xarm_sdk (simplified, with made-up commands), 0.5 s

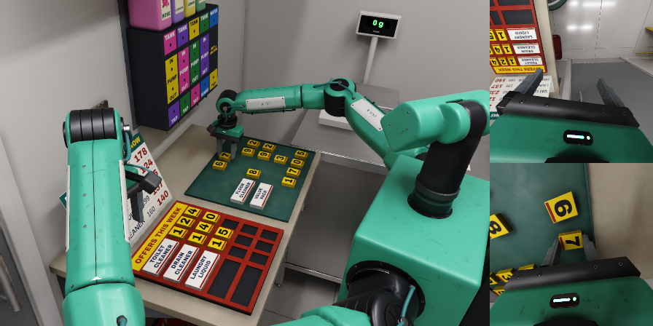R 746 -355 924, 0 0 -100, 99 14 0, 43. L 520 359 1211, 0 0 -100, 0 100 0, 110. Camera 65 701 1730, 41 -72 -56, -85 -52 5
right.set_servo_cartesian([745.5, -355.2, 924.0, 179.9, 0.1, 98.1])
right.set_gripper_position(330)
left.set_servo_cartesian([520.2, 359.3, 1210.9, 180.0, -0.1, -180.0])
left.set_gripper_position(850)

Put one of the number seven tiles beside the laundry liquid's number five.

right.set_servo_cartesian([717.8, -317.7, 960.3, 179.9, 0.1, 98.4])
right.set_gripper_position(255)
left.set_servo_cartesian([520.0, 359.3, 1210.9, 180.0, -0.1, -180.0])
